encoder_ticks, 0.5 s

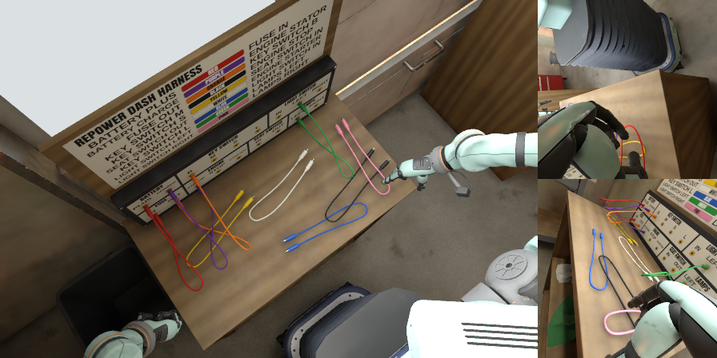R joints 37 109 -55 131 119 -26 -14, 358 -298 58, -11 13 -98, 74 67 1, 53, tips 13 -5 104, 13 84 106, 5 37 62. L joints 58 103 -51 117 138 -70 -96, 445 343 144, 60 3 -80, 52 74 42, 10, tips 14 -23 90, 14 -56 91, 5 -36 63. Torso joints 208. Base. Camera 302 155 1075, 25 -18 -95, -59 -81 0
2474,3287,1425,3541,3406,1755,1891,53,13,-5,104,13,84,106,5,37,62,2707,3215,1468,3375,3622,1253,959,10,14,-23,90,14,-56,91,5,-36,63,208,0,0,2048

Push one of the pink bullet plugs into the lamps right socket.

2519,3249,1467,3495,3378,1659,1873,45,13,1,105,13,79,106,5,37,62,2708,3214,1468,3374,3622,1252,960,10,14,-23,90,14,-56,91,5,-37,63,208,0,0,2048
